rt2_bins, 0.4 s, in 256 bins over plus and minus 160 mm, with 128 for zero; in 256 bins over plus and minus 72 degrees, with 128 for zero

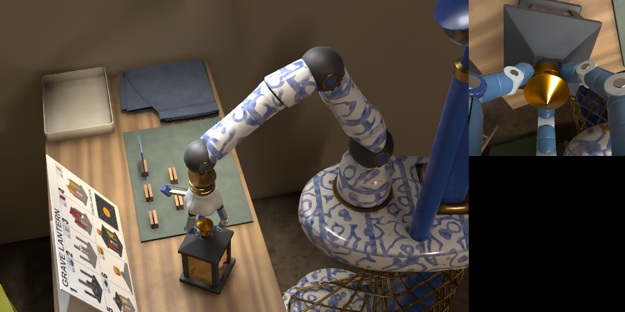R 479 151 1016, 0 0 -100, -69 -72 0, 29, tips 0 -22 146, 19 11 146, -20 11 146. Base. Camera 426 1212 2384, -1 -69 -73, -100 3 -1

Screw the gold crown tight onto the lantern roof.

0 128 128 129 128 128 128 205 128 120 131 137 131 131 119 132 131 128 128 128
